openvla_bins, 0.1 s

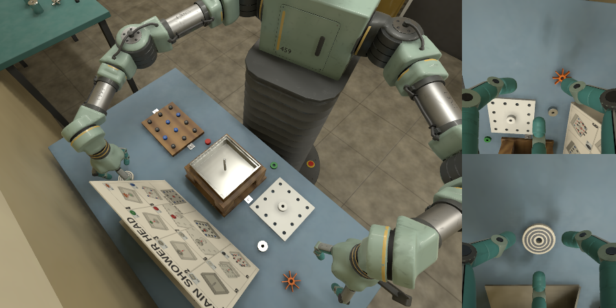R -364 62 848, 2 48 88, 95 -28 13, 64, tips 0 -40 146, 34 20 147, -34 20 147. L 244 264 590, 1 48 88, -20 86 -47, 62, tips 0 39 146, 34 -20 147, -34 -19 147. Base. Camera 818, -1 -48 -88

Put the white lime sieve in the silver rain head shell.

128 129 130 128 128 128 115 128 128 128 128 128 128 128 128 128 128 128 128 128 128 128 110 128 128 128 128 128 128 128 128 128 128 128 128
